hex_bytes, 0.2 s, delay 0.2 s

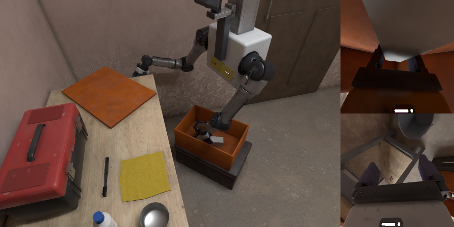R -309 967 1337, -47 82 -33, 65 57 50, 94. L 234 1342 1032, 53 84 -7, 13 0 99, 56. Base. Camera 1629, -5 71 71, 100 6 0

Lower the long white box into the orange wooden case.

8008008008008008000008008008008008008008AE800800800
